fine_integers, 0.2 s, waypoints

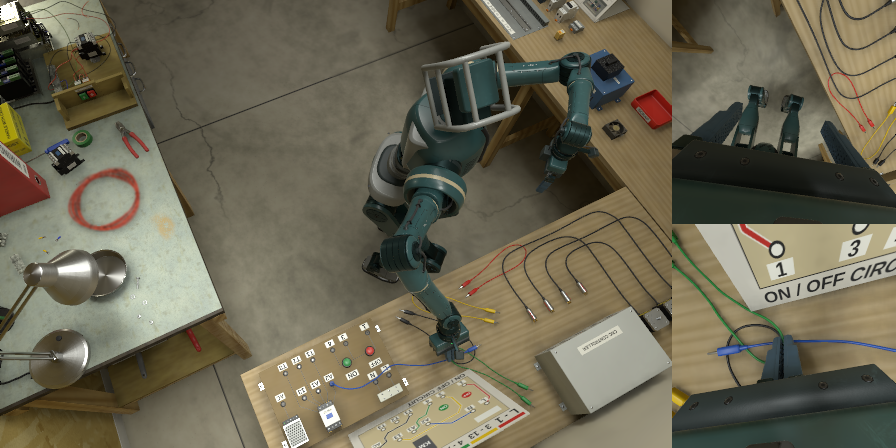R 260 -598 16, 33 -33 -89, -70 -71 0, 3. L 352 -14 249, 0 0 -100, 0 -100 0, 110. Base. Camera -15 -920 1532, -13 37 -92, 94 34 1
26008,-59844,1622,26686,-10933,6556,283,35198,-1432,24926,-31415,-9,5,11000,0,0,0

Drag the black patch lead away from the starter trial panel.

26010,-59839,3161,26693,-10895,6613,0,35200,-1433,24921,-31415,-9,6,11000,-2,-4,-4
